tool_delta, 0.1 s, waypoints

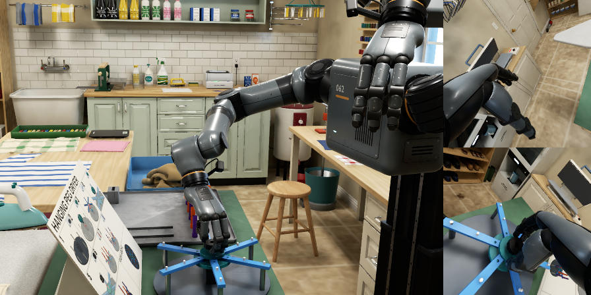R -14 504 1082, -1 100 -1, 48 0 -88, 47, tips 16 14 124, 26 78 124, 6 79 124, -13 41 66. L 228 124 719, 1 100 0, 47 0 88, 96, tips 17 13 122, 29 -106 123, 6 -107 125, -18 -107 121. Base. Camera 605, 0 24 97, 100 -2 0

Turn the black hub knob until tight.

R500503498498500423501t500500500i500500500m500499500r500500499 L500499500500500501500 B500500500
